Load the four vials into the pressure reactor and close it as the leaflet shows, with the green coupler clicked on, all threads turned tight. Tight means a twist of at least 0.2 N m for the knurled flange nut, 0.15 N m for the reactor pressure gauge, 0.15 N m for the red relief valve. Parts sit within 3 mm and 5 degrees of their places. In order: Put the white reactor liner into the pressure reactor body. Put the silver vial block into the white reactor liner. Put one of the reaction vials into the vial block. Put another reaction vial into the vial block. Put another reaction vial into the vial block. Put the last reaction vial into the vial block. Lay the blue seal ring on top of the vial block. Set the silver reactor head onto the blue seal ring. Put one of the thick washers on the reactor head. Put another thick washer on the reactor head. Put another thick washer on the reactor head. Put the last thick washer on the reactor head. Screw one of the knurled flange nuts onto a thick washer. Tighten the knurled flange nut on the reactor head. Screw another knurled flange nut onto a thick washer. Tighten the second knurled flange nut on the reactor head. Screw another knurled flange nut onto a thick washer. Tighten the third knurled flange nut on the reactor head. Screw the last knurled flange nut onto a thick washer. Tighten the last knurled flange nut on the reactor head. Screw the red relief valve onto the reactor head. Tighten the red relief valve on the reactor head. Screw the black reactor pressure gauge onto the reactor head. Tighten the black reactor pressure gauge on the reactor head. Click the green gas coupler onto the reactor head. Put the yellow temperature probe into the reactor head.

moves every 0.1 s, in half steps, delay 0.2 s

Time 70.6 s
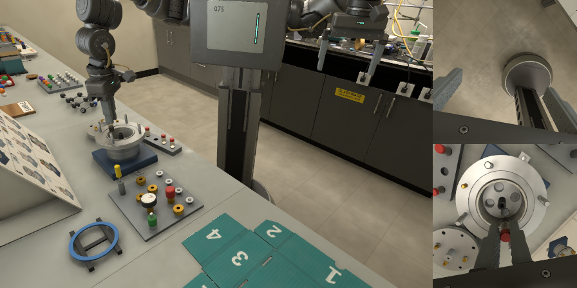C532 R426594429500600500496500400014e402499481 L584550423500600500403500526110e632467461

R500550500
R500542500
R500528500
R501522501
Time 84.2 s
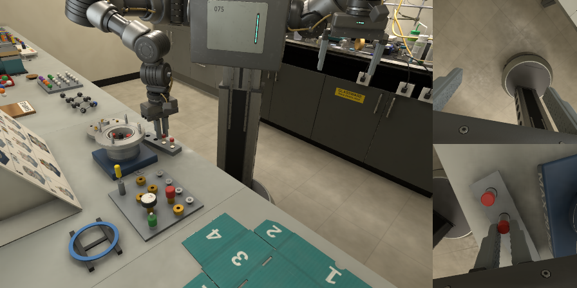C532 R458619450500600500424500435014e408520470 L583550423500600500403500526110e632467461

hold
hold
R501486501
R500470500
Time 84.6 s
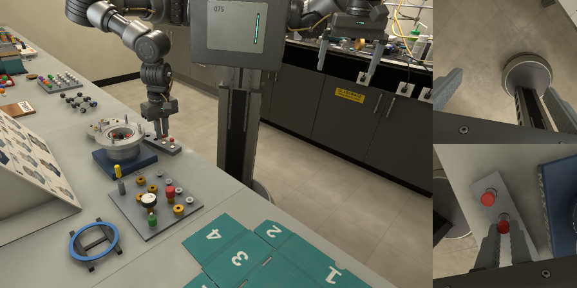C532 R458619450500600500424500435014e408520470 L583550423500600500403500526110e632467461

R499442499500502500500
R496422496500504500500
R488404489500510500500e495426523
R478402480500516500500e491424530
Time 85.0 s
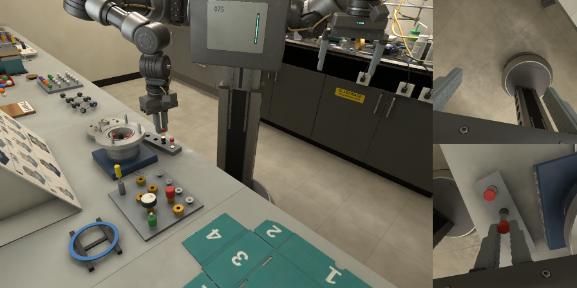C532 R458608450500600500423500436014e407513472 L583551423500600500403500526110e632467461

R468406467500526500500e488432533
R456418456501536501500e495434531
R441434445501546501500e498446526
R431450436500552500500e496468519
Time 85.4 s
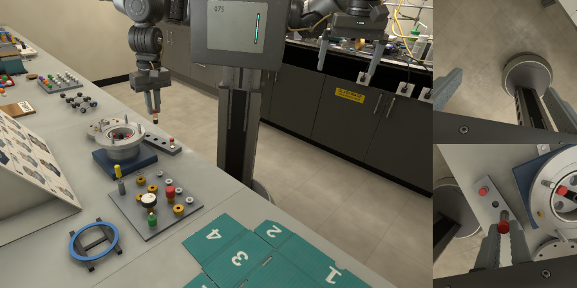C532 R452590444500600500414500450014e405499478 L584550423500600500403500526110e632467461

R427474432500556500500e495498506
R427492432500558500500e501508496
R437522441500550500500e504526484
R455544455499536501500
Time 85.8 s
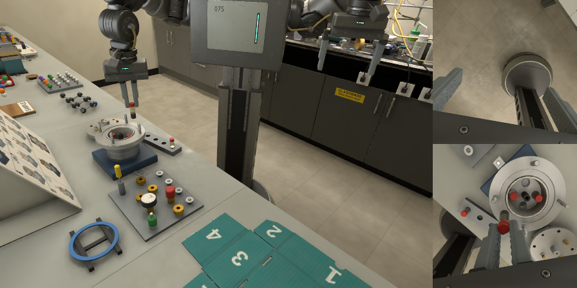C532 R438583431501600500401501486014e405496480 L584550423500600500403500526110e632467461

R474552475499520501500
R488542489
R499522499499502501500
R501508501
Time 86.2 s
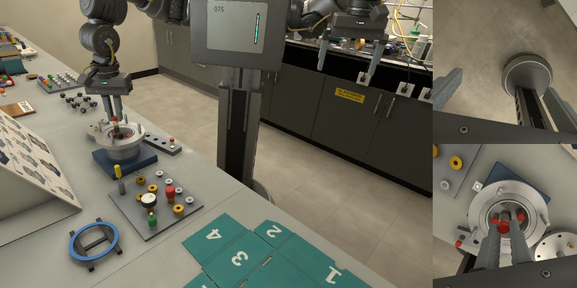C532 R431592425500600500400500503014e405502477 L583551423500600500403500526110e632467462

hold
hold
hold
R499514499
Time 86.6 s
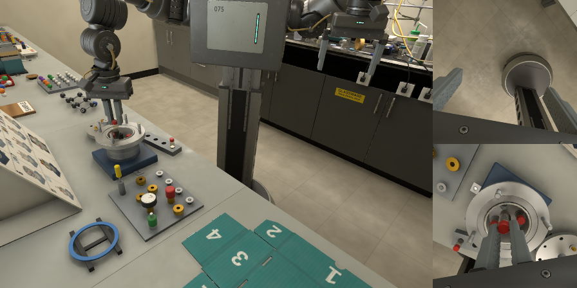C532 R431593425500600500400500503014e405503477 L584550423500600500403500526110e632467462

R499530499
R499546501
R500550500
R500542500
R500530500
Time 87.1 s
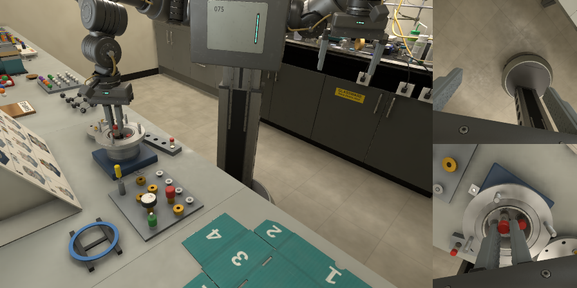C532 R431598425500600500400500503014e404506476 L584550423500600500403500526110e632467461

R500520500500500500500
R501518501
R501518501
R500514500
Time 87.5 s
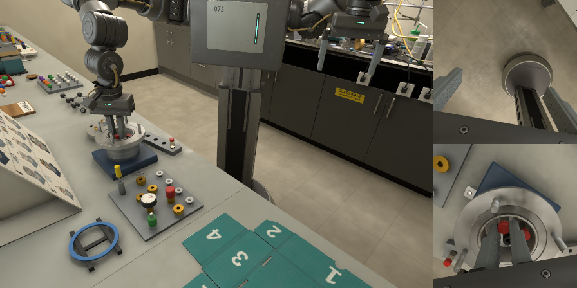C532 R431605425500600500400500503014e404512474 L584550423500600500403500526110e632467462

R500510500
hold
hold
R499500501500500500505
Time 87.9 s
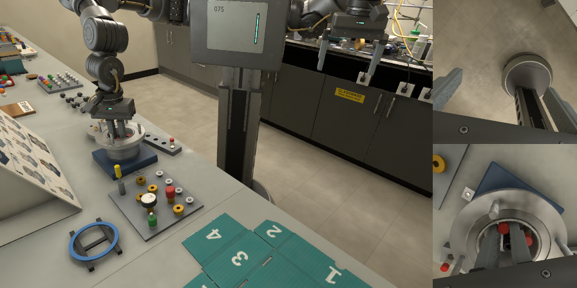C532 R431607425500600500400500503014e404513474 L583550423500600500403500526110e632467462

hold
hold
hold
hold
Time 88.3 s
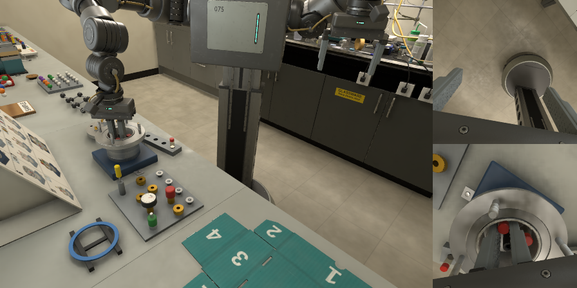C532 R431608425500600500400500503018e404513474 L584551423500600500403500526110e632467461

hold
hold
hold
hold
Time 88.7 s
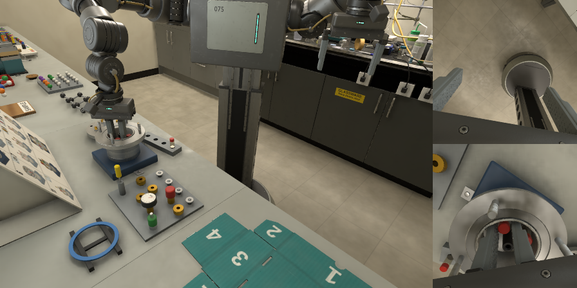C532 R431608425500600500400500503019e404513474 L584550423500600500403500526110e632467462

R500486500
R501470501
R504440501
R510420504
R524410512e509440514
R545424523500500500508e516444509
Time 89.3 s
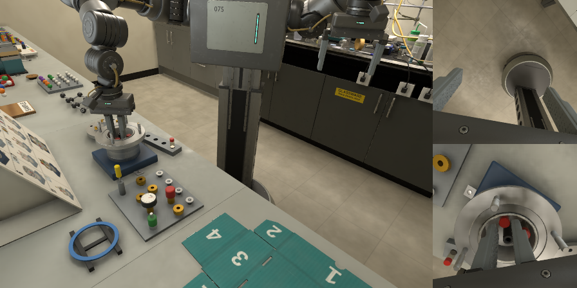C532 R431600425500600500400500503019e404507476 L583551423500600500403500526110e632467461

R569456532
R583490540
R591520544503500500500
R588538544
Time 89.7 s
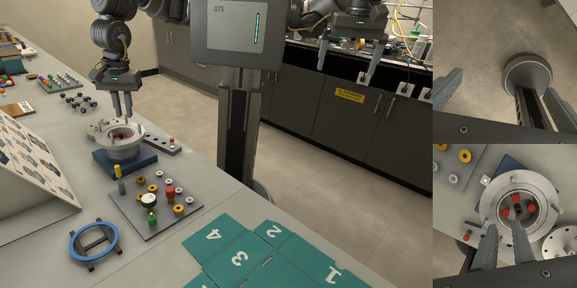C532 R439587428500600499400500503025e406499477 L584550423500600500403500526110e632467461

R583554540501502499500
R575564537
R562574530
R545578523
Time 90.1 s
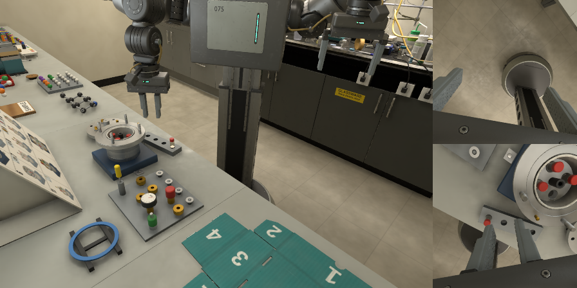C532 R459595438500600500400500504027e413505470 L584550423500600500403500526110e632467461

R524566512
R512546505
R501522501
hold
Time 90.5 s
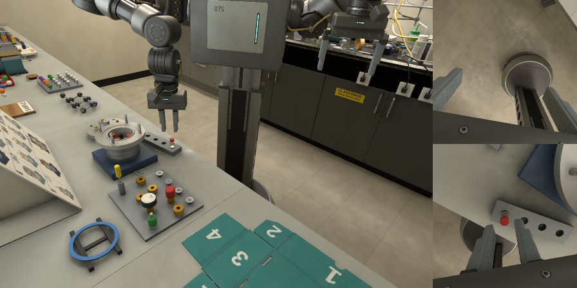C532 R467609442500600500400500504027e417515465 L584551423500600500403500526110e632467461

hold
hold
hold
R500514500
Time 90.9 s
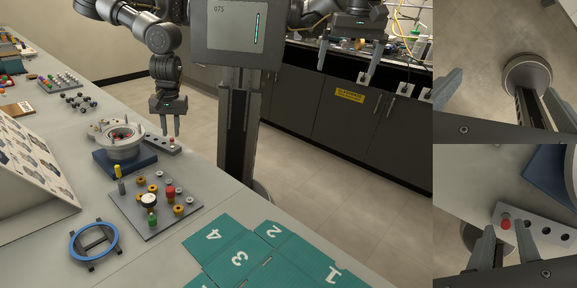C532 R467611442500600500400500504027e417516465 L584550423500600500403500526110e632467461

R499528501e504514496
R499538501
R500534500
R500522500
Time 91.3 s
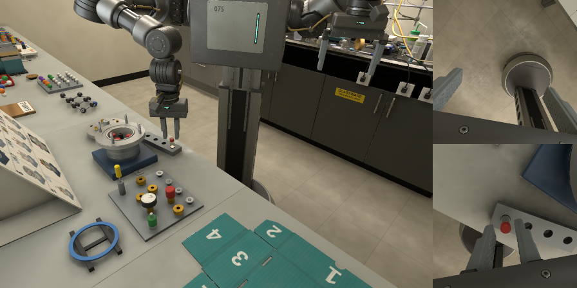C532 R467615442500600500400500504027e418517465 L584551423500600500403500526110e632467461

hold
hold
R501500501500500500485
hold
R500500500
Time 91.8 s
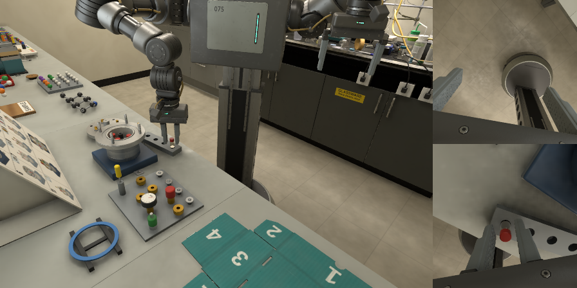C532 R467619442500600500400500504027e418520464 L584550423500600500403500526110e632467461

hold
hold
hold
R500500500500500500497
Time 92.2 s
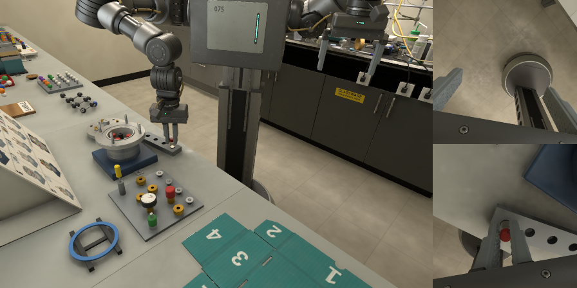C532 R467619442500600500400500504014e418520464 L584550423500600500403500526110e632467461

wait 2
R501484501
R499464501
R496434499
R490410499
R477396495
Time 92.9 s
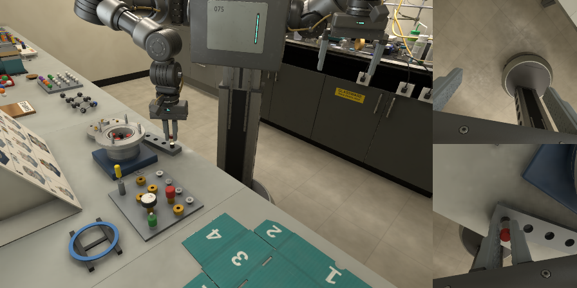C532 R467612442500600500400500504014e417516465 L583551423500600500403500526110e632467461

R461396491e472422539
R439410487
R419426482e461438551
R400452478500498500500e459450552
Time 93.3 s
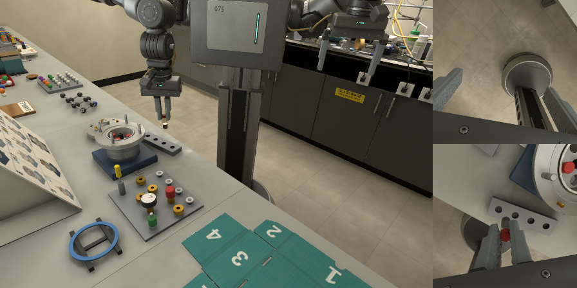C532 R460592440500600500400500504014e412501472 L584550423500600500403500526110e632467461

R392472475
R397502478
R410524479
R442540486
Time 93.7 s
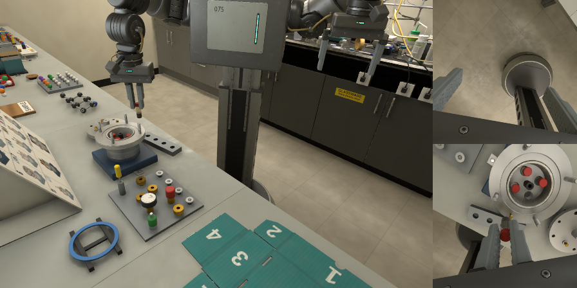C532 R442585436500600500400500503014e405495480 L584550423500600500403500526110e632467462

R471538493
R493524499
hold
R501500501
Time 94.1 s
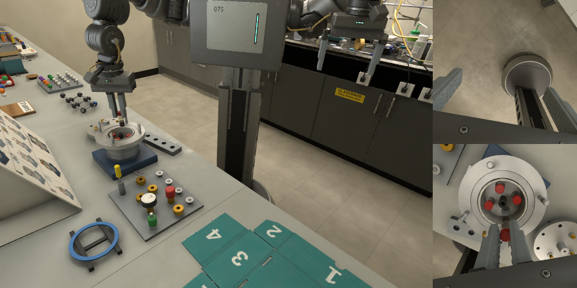C532 R431593434500600500400500503014e400500482 L583550423500600500403500526110e632467462

hold
hold
hold
hold
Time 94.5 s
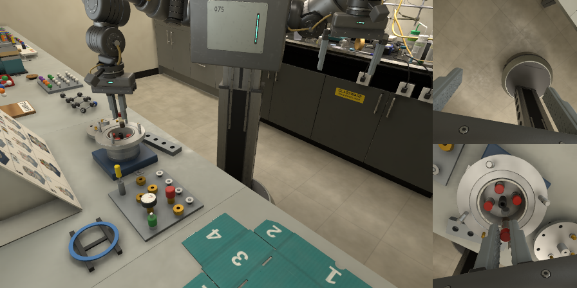C532 R431593434500600500400500503014e400500482 L584550423500600500403500526110e632467462

hold
hold
R501498501
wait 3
R500514500
R500530500
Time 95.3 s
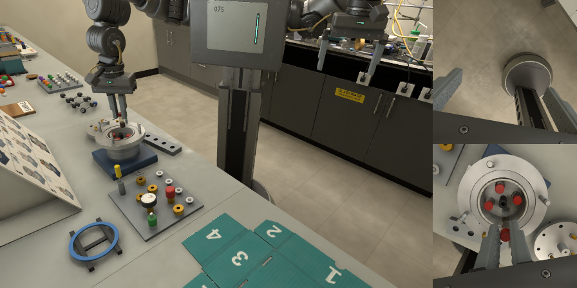C532 R432592434500600500400500503014e400500482 L584550423500600500403500526110e632467462

R499546501
R500550500
R500542500
R501530501
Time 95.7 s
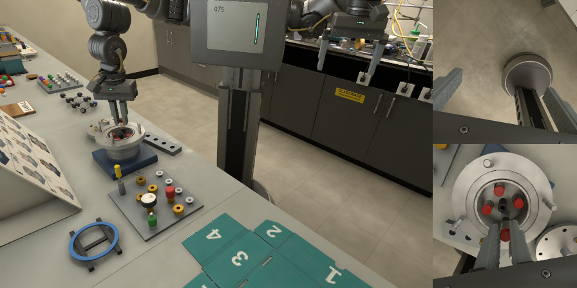C532 R432600434500600500400500503014e400505480 L583550423500600500403500526110e632467462

R501522501
R500518500
R500516500
R500516500
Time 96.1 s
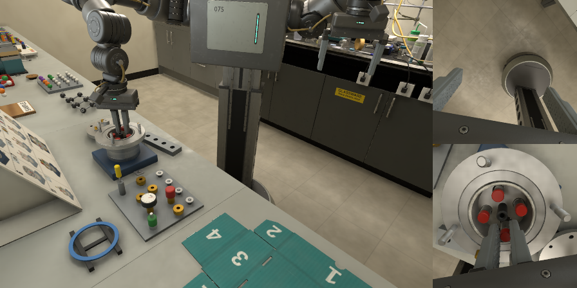C532 R432605434500600500400500503014e399509479 L584550423500600500403500526110e632467462

hold
hold
hold
R500500500500500500505
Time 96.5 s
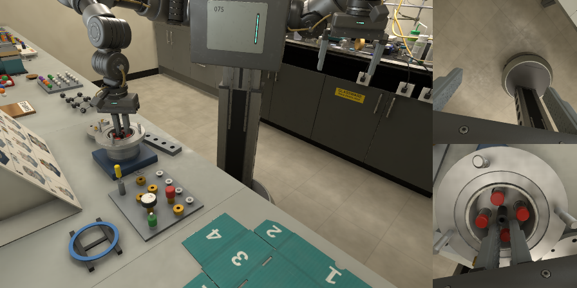C532 R432608434500600500400500503014e399510478 L584550423500600500403500526110e632467462

hold
hold
hold
hold
hold
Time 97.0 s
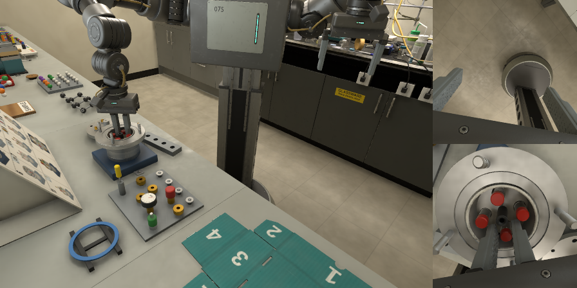C532 R432608434500600500400500503019e399510478 L583550423500600500403500526110e632467462

hold
R499486501
R499470501
R500444500
R503422500
R500408500
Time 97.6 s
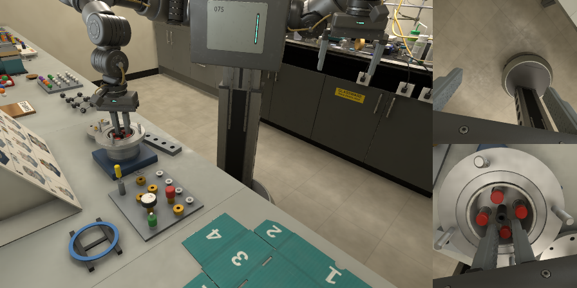C532 R431604434500600500400500503019e399507480 L583551423500600500403500526110e632467462

R501410501
R500432500
R500456500
R500480500
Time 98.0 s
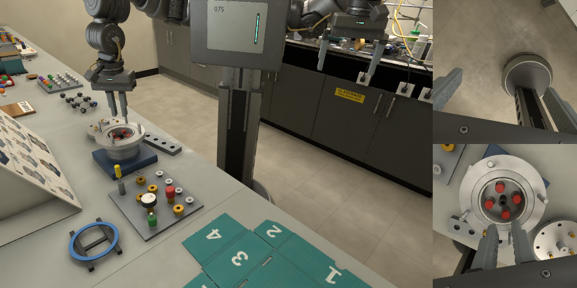C532 R432586434500600500400500503019e400497484 L584550423500600500403500526110e632467462

hold
R500500500
hold
hold
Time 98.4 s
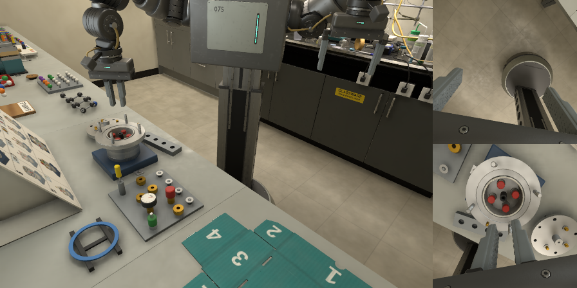C532 R432582434500600500400500503019e400496484 L583550423500600500403500526110e632467462

B500500503
B500500512
B500500527
R504500498 L504500501 B500500542
B500500554
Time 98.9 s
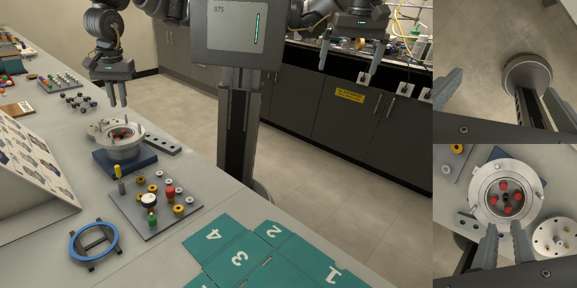C532 R433583432500600500400500502019e401496483 L585550424500600500403500524110e633467463

B500500564
R503498500 B500500572
L501500501 B500500577
R500500500500498500500 B500500580
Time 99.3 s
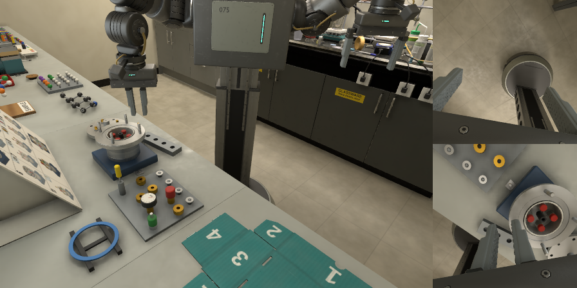C532 R457583417500600500401500483019e416496459 L608551437500600500400500506110e648467485

B500500579
B499500576
B499500571
B500500562
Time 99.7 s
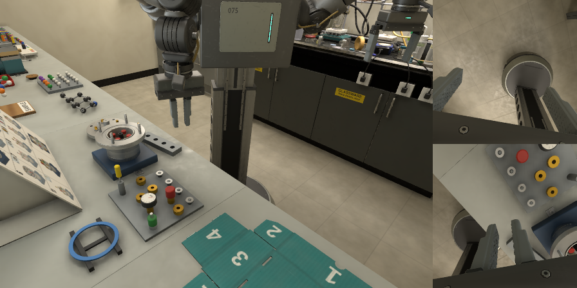C532 R484583405500600500407500463019e433496441 L628551455500600500401500486110e657467506

B500500552
R497500500 B500500538
L497500497 B499500525
L496498499 B500500511
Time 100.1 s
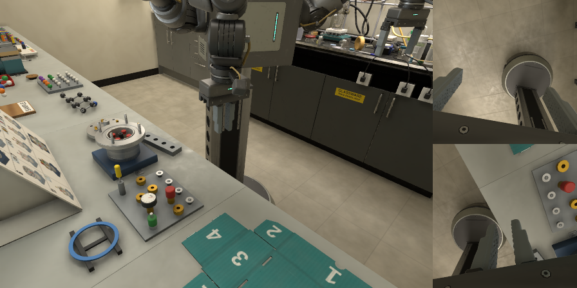C532 R511583400500600500415500447019e457496424 L644551474500600500405500469110e663467534

R494500500500502500500 L494498497 B505500502
B514500499
B524500498
B533500498
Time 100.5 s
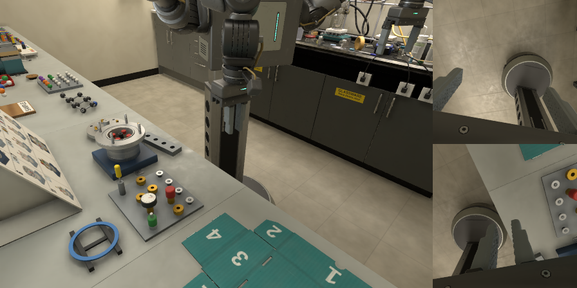C532 R514582399500600500416500446019e460496422 L645550476500600500406500467110e663467536

B543500497
B551500497
B558500498
B564500498
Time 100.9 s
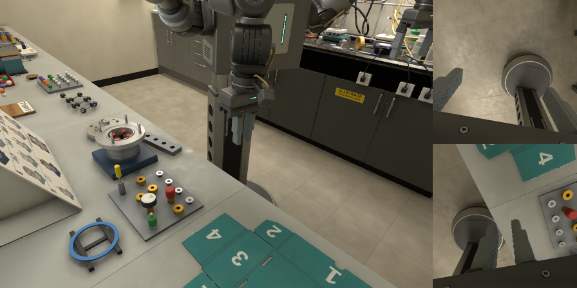C532 R519582382500600500416500446019e465496405 L651550459500600500406500467110e669467518

B568500499
B572500499
B573500499
B574500499
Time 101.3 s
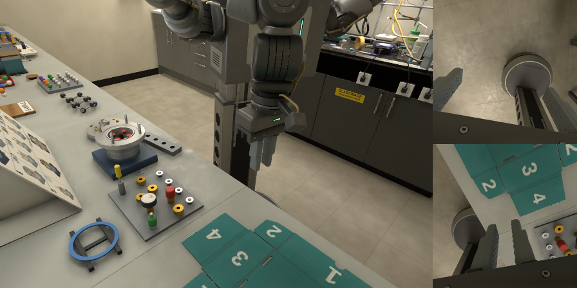C532 R528583356500600500416500446019e474496380 L659550433500600500406500467110e678467492

B571500499
B570500499
B565500499
B559500500
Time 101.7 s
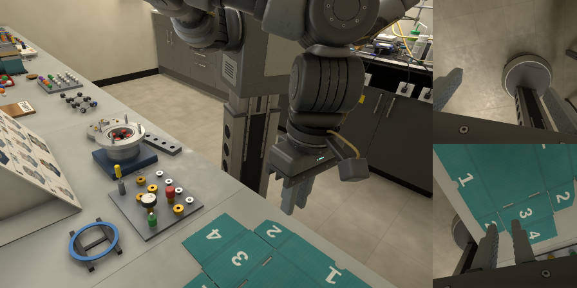C532 R537583328500600500416500446019e483496352 L669551404500600500405500467110e687467464

B552500500
B544500500
B536500500
B526500500
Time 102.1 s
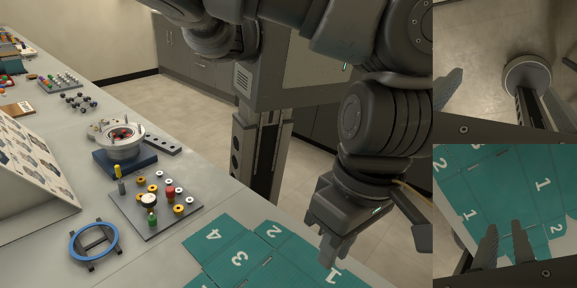C532 R544583309500600501415500447019e489496335 L676551385500600500405500467110e693467447

B516500500
B506500499
B500500495
B499500488
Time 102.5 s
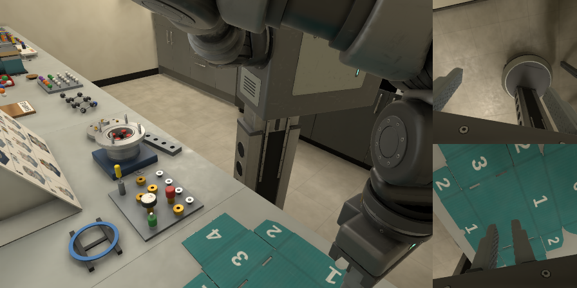C532 R547583300500600501415500447019e493496324 L679551375500600500405500468110e697467435

B499500479
R497502497 L498500496 B500500469
B500500460
B500500451
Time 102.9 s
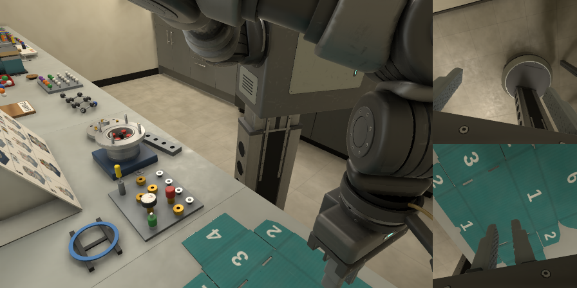C532 R540582302500600500413500450019e489496327 L675550372500600500404500472110e696467432

L497498500 B500500444
R497498503 B500500437
L497500500 B500500432
B500500426
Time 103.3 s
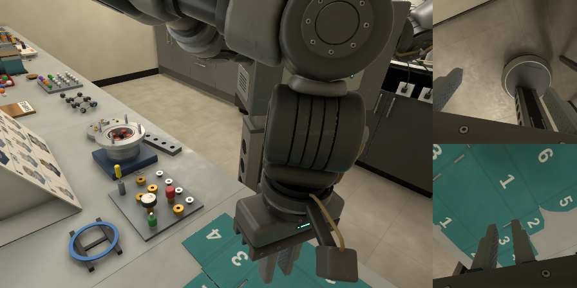C532 R519583307500600500407500463019e473496338 L663550356500600500401500486110e693467414

R497500500 L499500499 B500500421
B501500416
B500500415
B500500414
